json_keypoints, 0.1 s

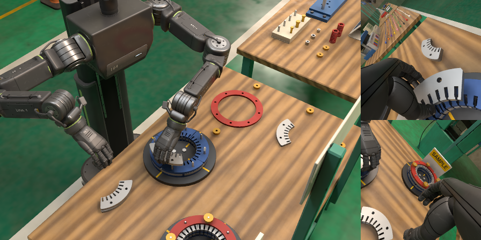R 454 -360 237, 0 0 -100, 96 29 0, 54, tips 13 6 105, 17 73 105, 4 72 106, -11 72 102, -23 75 92. L 492 -146 95, 0 -1 -100, -14 99 -1, 39, tips 12 -13 105, 18 -65 105, 3 -65 105, -10 -63 102, -23 -61 92. Base. Camera 1167 -691 1172, -51 47 -72, 69 73 -1
{"right": {"points": [454.3, -359.9, 356.6, 418.6, -370.8, 236.7, 489.5, -349.0, 236.6], "thumb": [12.5, 5.7, 104.6], "index": [17.2, 72.5, 105.5], "middle": [3.7, 72.4, 105.7], "ring": [-10.8, 72.3, 102.0], "little": [-23.4, 74.8, 91.8]}, "left": {"points": [492.4, -145.0, 214.6, 487.8, -116.5, 94.5, 496.3, -174.9, 94.8], "thumb": [12.4, -13.1, 104.6], "index": [17.7, -64.7, 105.3], "middle": [3.4, -64.7, 105.1], "ring": [-9.7, -63.1, 102.4], "little": [-23.0, -60.6, 92.0]}, "base": [0.0, 0.0, 0.000]}

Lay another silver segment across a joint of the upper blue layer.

{"right": {"points": [454.0, -360.0, 356.7, 418.3, -370.9, 236.8, 489.2, -349.1, 236.7], "thumb": [12.6, 5.5, 104.6], "index": [17.2, 73.2, 105.5], "middle": [3.8, 73.0, 105.8], "ring": [-10.8, 72.5, 102.0], "little": [-22.9, 74.0, 91.9]}, "left": {"points": [492.9, -145.5, 208.7, 489.4, -124.2, 88.6, 495.8, -168.0, 88.8], "thumb": [13.7, -41.1, 97.4], "index": [17.6, -50.1, 102.3], "middle": [4.0, -56.0, 102.9], "ring": [-9.2, -58.3, 101.5], "little": [-23.0, -61.0, 92.0]}, "base": [-0.2, -0.2, 0.000]}
